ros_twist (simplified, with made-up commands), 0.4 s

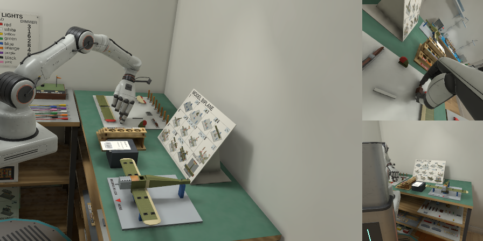R 630 7 29, -20 10 -98, -63 -77 5, 16, tips 20 39 176, 22 91 178, 9 63 91, -14 59 82, -31 59 74. Base. Camera -599 -1291 793, 74 56 -38, 64 -75 16

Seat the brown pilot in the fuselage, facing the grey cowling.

twist: {linear: {x: 0.021, y: 0.000, z: 0.001}, angular: {x: -0.02, y: 0.04, z: 0.31}}
gripper: {position: 0.001}
thumb: {thumb_x: 0.000, thumb_y: 0.000, thumb_z: 0.000}
index: {index_x: 0.000, index_y: 0.000, index_z: 0.000}
middle: {middle_x: 0.000, middle_y: 0.000, middle_z: 0.000}
ring: {ring_x: 0.000, ring_y: 0.000, ring_z: 0.000}
little: {little_x: 0.000, little_y: 0.000, little_z: 0.000}
cmd_vel: {linear: {x: 0.000, y: 0.000}, angular: {z: 0.000}}
